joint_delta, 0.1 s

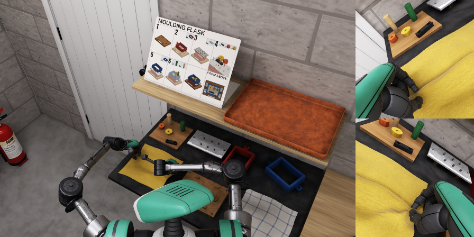R joints 121 11 -99 95 -116 93 -59, 573 49 794, 6 11 -99, 83 -55 -1, 0, tips 17 49 120, 16 64 124, 6 44 65, -10 39 59, -21 39 53. L joints -52 131 65 77 118 -46 -13, 687 221 794, -8 -9 -99, -83 55 1, 0, tips 16 -38 123, 16 -63 124, 6 -43 73, -10 -40 66, -21 -39 59. Torso joints 88. Base. Camera -440 -71 2186, 71 4 -70, 1 -100 -4

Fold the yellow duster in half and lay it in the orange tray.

R499498500499502499499500t500508497i501487496m500501498r500501499l500500499 L498500499499500500499499t501485494i502516495m500500497r500500497l500500497 B500500500
